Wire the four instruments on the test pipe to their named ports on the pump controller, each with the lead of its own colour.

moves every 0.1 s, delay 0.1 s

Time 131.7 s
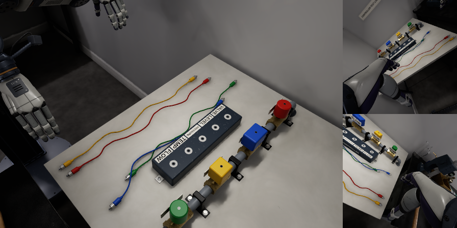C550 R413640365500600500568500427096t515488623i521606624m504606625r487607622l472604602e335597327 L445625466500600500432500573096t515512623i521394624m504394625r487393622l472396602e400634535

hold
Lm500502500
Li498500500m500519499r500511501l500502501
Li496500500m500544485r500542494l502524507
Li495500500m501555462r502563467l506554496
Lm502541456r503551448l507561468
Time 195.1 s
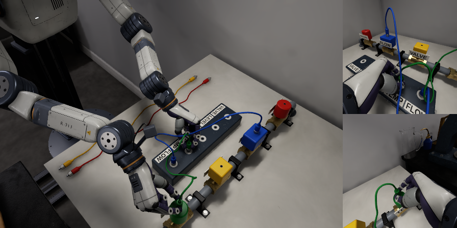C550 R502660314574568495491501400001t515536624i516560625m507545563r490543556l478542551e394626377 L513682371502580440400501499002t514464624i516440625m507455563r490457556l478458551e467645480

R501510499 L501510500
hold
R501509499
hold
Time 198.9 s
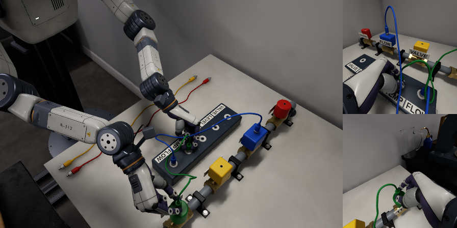C550 R502661314574567495492501400001t513536624i516560625m507545563r490543556l478542551e393627376 L514683371502580441400501499002t515464624i516440625m507455563r490457556l478458550e470642481

Lt502483494i503517494m500500499
Lt502485495i502515495
R499504501 L500501500t502482494i500518493
R499507501t508523491i504479492 L500504500t502486496i501515495
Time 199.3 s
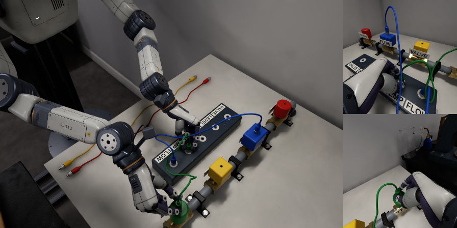C550 R502661314574567494492501400001t514536624i515560625m507545563r490543556l478542551e393628376 L513683371502580441400501499002t514464624i517440626m507455562r490457556l478458550e470642481

Rt503509497i501492497 Lt502490497i501510496m500501503r500501502l500501501
Rt499499500i499501500 L500504500t501501499i499501499m500502507r500502506l501501503
Rt498497500i499502500 Lt500509500i498494500m500500508l501503506
Rt498495500i499504500 Lt500510500i498492500m500500509r500502507l501501505
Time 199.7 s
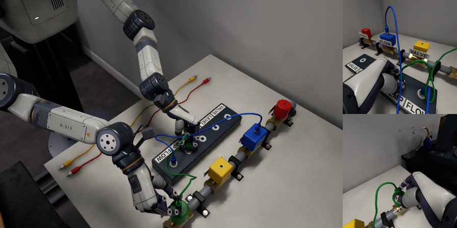C550 R502662314574567494492501400002t516536624i516562626m507545563r490543556l478542551e393628377 L513683371502580440400501499003t515465624i517439626m507456565r490458558l478459552e470642481

Rt499489500i499508499m500500503r500499502l500500502 Lt500510500i498492499r500501505l500501503
Rt500491500i499506499m500499507r500498506l501498505 Lt500504500i499497500r500501503l500500502
Rt501494500i500502500m499500506r500498504l500498503 Lr500500502
R499499500t501499500m499500506r500497504l501498505 L500499501t500499500i500501500l501500502
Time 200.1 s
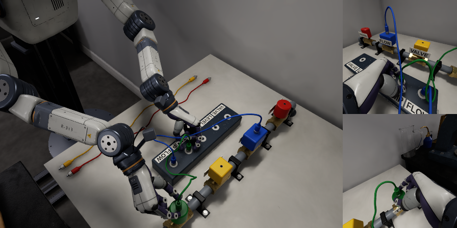C550 R502663314574567495491501400015t514526624i515569625m507545566r490542558l478541553e393628377 L514684371502580441400501498017t515476624i515431625m507456574r490460565l478461557e470642481

R494492500m500499504r500498504l500500503 L500492505
R485484501m500499504 L500482511
R475478506497499503500m500499503l500500502 L498473518502501498500l500500501
R469480512494498506500r500501502 L496470524504502496500e519498524
